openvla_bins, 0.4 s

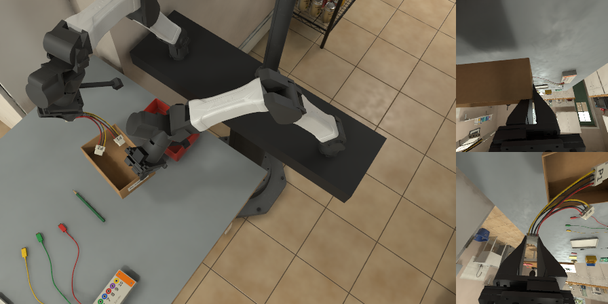R -407 -96 994, -54 45 71, 38 89 -27, 22. L -240 70 1086, -57 73 39, 69 68 -26, 2. Camera 1134, 4 -41 -91

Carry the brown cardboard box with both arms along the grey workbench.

131 129 137 134 131 130 40 129 129 127 128 127 125 0
